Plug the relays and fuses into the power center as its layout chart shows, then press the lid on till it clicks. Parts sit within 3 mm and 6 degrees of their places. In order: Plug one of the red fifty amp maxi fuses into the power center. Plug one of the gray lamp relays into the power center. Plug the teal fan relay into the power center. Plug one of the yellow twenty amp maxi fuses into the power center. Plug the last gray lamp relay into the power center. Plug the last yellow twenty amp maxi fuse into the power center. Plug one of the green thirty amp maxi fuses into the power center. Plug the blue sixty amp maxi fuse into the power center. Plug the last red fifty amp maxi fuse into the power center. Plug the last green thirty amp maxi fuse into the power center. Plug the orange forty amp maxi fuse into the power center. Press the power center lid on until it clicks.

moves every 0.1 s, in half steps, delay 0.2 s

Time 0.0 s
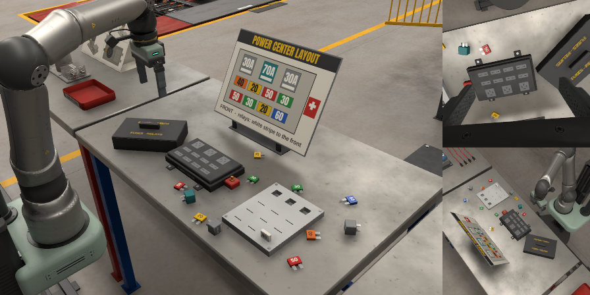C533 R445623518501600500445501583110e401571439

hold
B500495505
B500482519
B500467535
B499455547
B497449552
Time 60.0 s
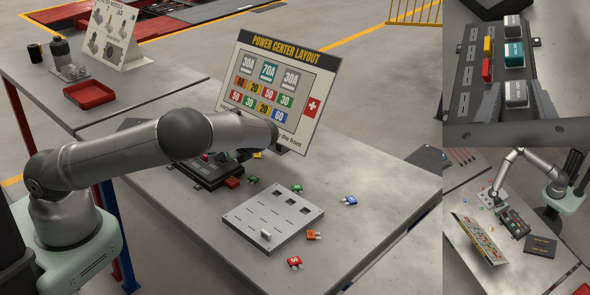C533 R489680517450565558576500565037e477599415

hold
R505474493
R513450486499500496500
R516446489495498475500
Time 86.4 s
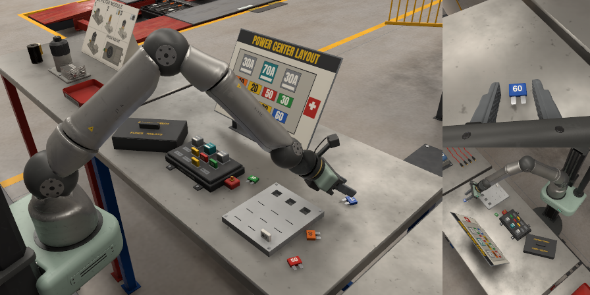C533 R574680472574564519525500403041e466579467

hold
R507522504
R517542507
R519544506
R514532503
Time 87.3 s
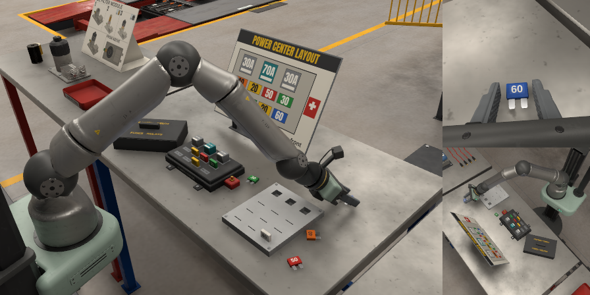C533 R578690474574564519525500403041e471588470

R502504500500500500460
hold
hold
R500504498
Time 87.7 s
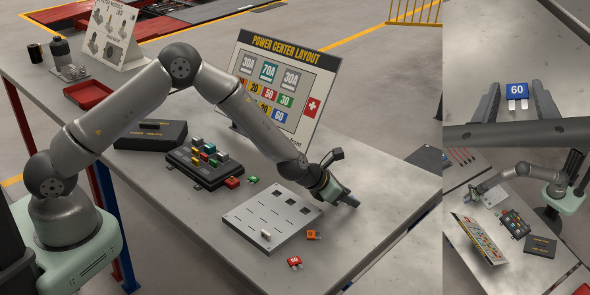C533 R578690474574564519525500403029e472588470

hold
hold
R500490498
R498476500500502502500
R488454510502510502500
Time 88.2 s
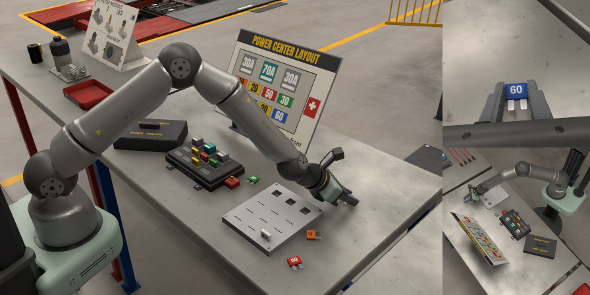C533 R578690474574564519525500403028e471587470

R473444523501518504500
R455454542498528508500
R440470553498538508500
R430482566499538506500
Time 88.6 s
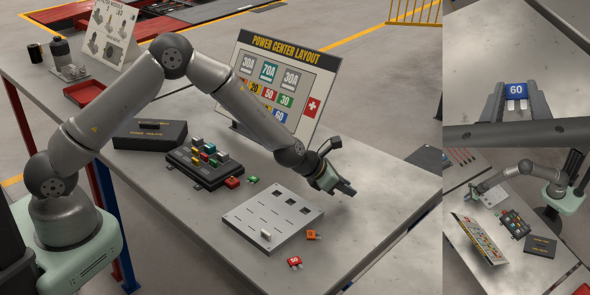C533 R575682476574565514518501402028e466581471

R423486568499536504500
R416492573499534504500
R413496580499532504500
R408500582498532502500e400528594
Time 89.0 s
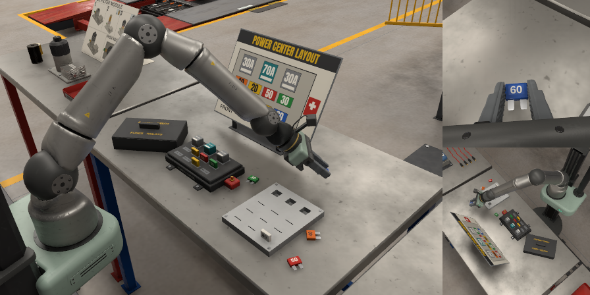C533 R560677489572569494490501400028e448578495

R408504582496532499500e402534582
R408506584496532499500e406538571
R408508584498532500500
R408512584498532498500
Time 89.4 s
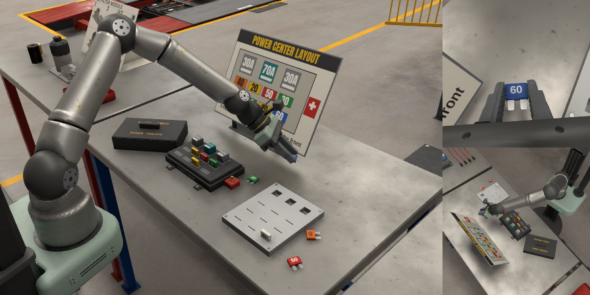C533 R540676507567570476467500406028e427583515

R408516582497534495500
R408522582495538495500
R411528578495540495500
R426538565495534495500
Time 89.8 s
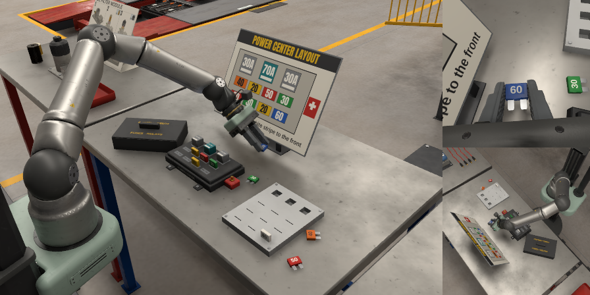C533 R520679525560569459444500417028e409594527

R443544550497524495500
R470538529498512498500
R490526508
R500516500
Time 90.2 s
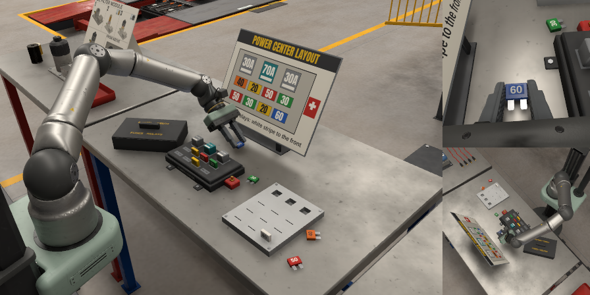C533 R503686540551565443425500433028e402608535

R500508500500500500500
hold
R500502500
hold
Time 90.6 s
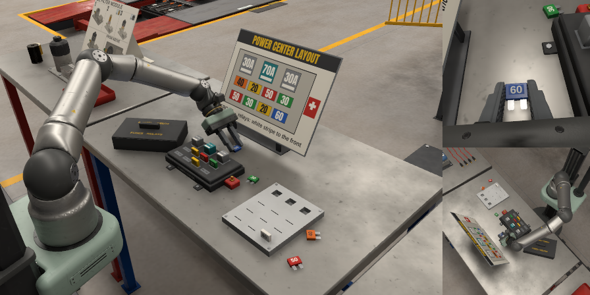C533 R502690541550564442424500435028e402612536

hold
R500502500500500500513
hold
hold
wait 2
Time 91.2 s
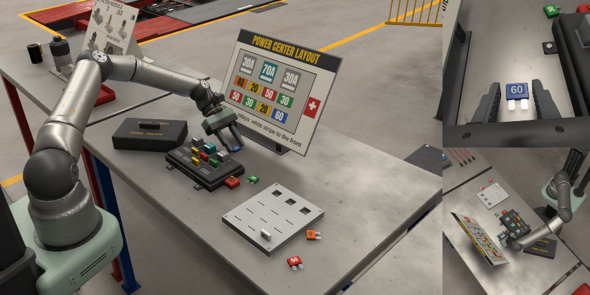C533 R502690542550564442424500435041e402612536

hold
R498488502
R493474505502500502500
R492460509514500511500
R494454509528500524500
R498460502542500537500
